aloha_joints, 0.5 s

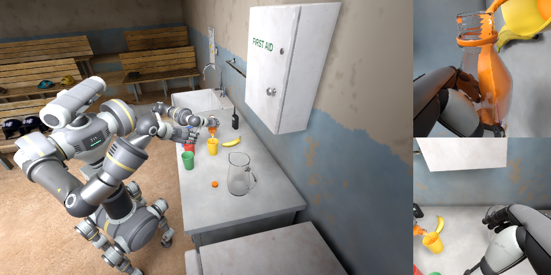R joints 92 4 -55 88 -101 73 -117, 517 210 375, -44 55 -72, 83 54 -10, 81, tips 13 -10 103, 18 89 104, 3 90 105, -11 90 102, -24 88 86. L joints -31 65 36 113 10 -84 22, 366 656 132, -39 68 -62, -86 -51 -1, 47, tips 15 -7 104, 18 -67 105, 3 -66 106, -11 -61 102, -23 -73 92. Torso joints 251. Camera 993 -264 820, -49 66 -57, 83 56 -7
[-0.546, 1.137, 0.637, 1.971, 0.168, -1.474, 0.391, 0.58, 0.015, -0.007, 0.104, 0.018, -0.067, 0.105, 0.003, -0.066, 0.106, -0.011, -0.061, 0.102, -0.023, -0.073, 0.092, 1.602, 0.069, -0.960, 1.538, -1.760, 1.269, -2.050, 1.00, 0.013, -0.010, 0.103, 0.018, 0.089, 0.104, 0.003, 0.090, 0.105, -0.011, 0.090, 0.102, -0.024, 0.088, 0.086, 0.251]

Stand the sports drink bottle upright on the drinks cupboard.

[-0.544, 1.122, 0.644, 1.975, 0.174, -1.464, 0.392, 0.40, 0.014, -0.034, 0.100, 0.017, -0.050, 0.102, 0.003, -0.057, 0.103, -0.010, -0.059, 0.102, -0.023, -0.073, 0.092, 1.601, 0.070, -0.959, 1.540, -1.760, 1.269, -2.049, 1.00, 0.013, -0.010, 0.103, 0.018, 0.089, 0.104, 0.003, 0.090, 0.105, -0.011, 0.090, 0.102, -0.024, 0.088, 0.086, 0.252]
